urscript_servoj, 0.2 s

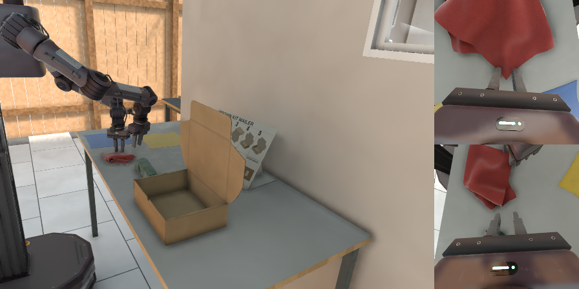R joints 50 20 -64 56 -73 -21 -8, 506 -89 896, -10 23 -97, 87 50 3, 27. L joints 29 11 -50 59 -59 -56 -26, 447 59 815, 0 0 -100, -82 57 0, 24. Torso joints 919. Base. Camera 137 -1573 1461, 46 82 -34, 88 -47 6
servoj([0.8666, 0.3405, -1.1245, 0.9731, -1.2788, -0.3699, -0.1406]) # right
rq_move(193) # right
servoj([0.5075, 0.1902, -0.8792, 1.0304, -1.0231, -0.9793, -0.4585]) # left
rq_move(198) # left
set_torso([0.919])
set_base([0.000, 0.000, 0.0000])

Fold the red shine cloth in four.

servoj([0.5102, 0.1872, -0.8864, 1.0175, -1.0098, -0.9714, -0.4689]) # left
